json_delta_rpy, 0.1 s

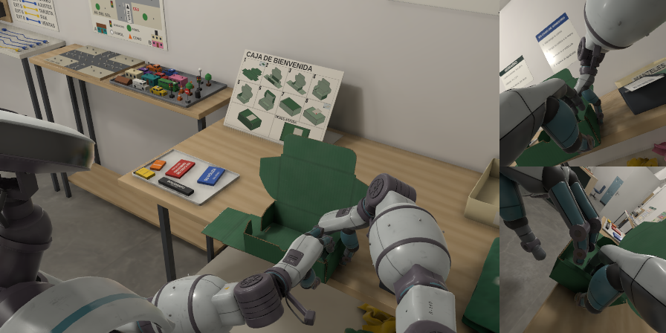R 815 -158 23, 7 -1 -100, -9 100 -1, 24, tips 21 38 152, 30 81 153, 6 82 154. L 721 -166 74, 70 1 -72, -71 -11 -69, 62, tips 22 -17 153, 30 -99 155, 6 -99 154. Base. Camera -97 -578 898, 68 51 -52, 60 -80 -1

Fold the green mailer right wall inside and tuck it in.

{"right": {"grip": 0.19}, "left": {"position": {"x": 0.2, "y": -0.2, "z": -4.0}, "rotation": {"roll": 0.0, "pitch": 0.0, "yaw": -0.2}}}
